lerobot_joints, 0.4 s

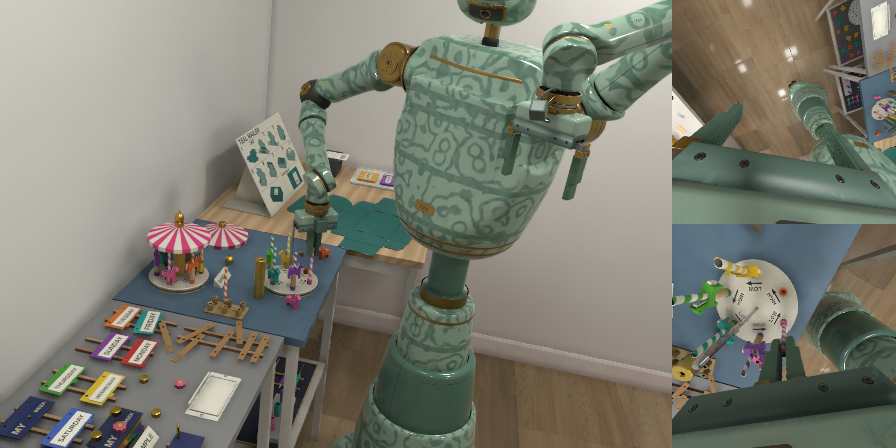R joints 12 66 -70 117 55 -70 7, 194 -317 119, 0 0 -100, -96 28 0, 7. L joints 5 140 2 123 161 -83 47, 300 350 593, 0 0 -100, 0 -100 0, 110. Torso joints 556. Base. Camera 1250 880 948, -62 -66 -42, -76 65 11
{"right_j1.pos": 12.4, "right_j2.pos": 66.4, "right_j3.pos": -69.6, "right_j4.pos": 117.5, "right_j5.pos": 54.9, "right_j6.pos": -70.0, "right_j7.pos": 6.6, "right_grip.pos": 7, "left_j1.pos": 5.2, "left_j2.pos": 139.8, "left_j3.pos": 1.7, "left_j4.pos": 123.3, "left_j5.pos": 161.0, "left_j6.pos": -83.3, "left_j7.pos": 47.4, "left_grip.pos": 100, "t1.pos": 556.0, "forward.pos": 0.0, "left.pos": 0.0, "turn_left.pos": 0.0}

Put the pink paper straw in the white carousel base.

{"right_j1.pos": 12.4, "right_j2.pos": 66.4, "right_j3.pos": -69.7, "right_j4.pos": 117.4, "right_j5.pos": 55.0, "right_j6.pos": -70.0, "right_j7.pos": 6.6, "right_grip.pos": 13, "left_j1.pos": 5.2, "left_j2.pos": 139.8, "left_j3.pos": 1.7, "left_j4.pos": 123.3, "left_j5.pos": 161.0, "left_j6.pos": -83.3, "left_j7.pos": 47.4, "left_grip.pos": 100, "t1.pos": 555.9, "forward.pos": 0.1, "left.pos": 0.1, "turn_left.pos": 0.0}
